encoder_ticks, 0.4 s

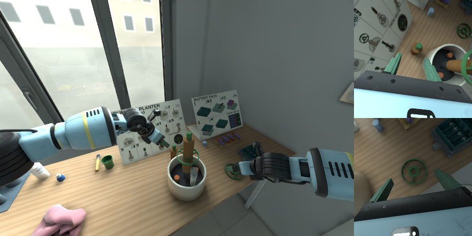R joints 120 59 -121 113 -133 48 71, 550 -302 70, 56 5 -83, 8 -100 0, 110. L joints 113 29 -94 85 -94 53 8, 634 70 161, 36 -41 -84, -75 -66 1, 58. Torso joints 433. Base. Camera 190 0 566, 86 0 -52, 0 -100 0
3413,2719,674,3339,533,2592,2855,110,3335,2384,974,3012,974,2646,2143,58,433,0,0,2048

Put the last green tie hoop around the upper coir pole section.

3413,2718,674,3339,533,2592,2855,110,3321,2378,973,2995,971,2636,2127,58,433,0,0,2048
